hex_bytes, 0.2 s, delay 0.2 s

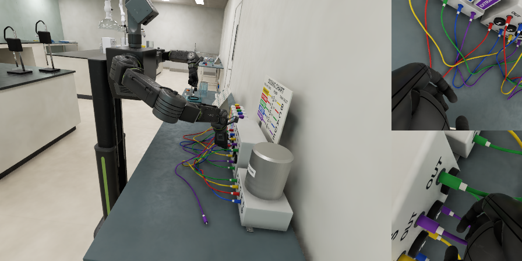R 204 474 933, 39 52 75, -3 83 -56, 11, tips 15 23 90, 14 57 92, 5 37 62, -9 34 55, -18 32 50. L -5 262 1310, -31 32 -90, -44 -88 -16, 11, tips 14 -23 91, 14 -56 92, 6 -37 62, -9 -33 55, -18 -33 50. Base. Camera 628, 4 41 91, 100 -9 0

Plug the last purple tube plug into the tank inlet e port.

6BE8A86466F87936FEDC8800800800800800800800800800800800800800800800800800800800800800DAA800800800800800800800800800800800800800800800800800800
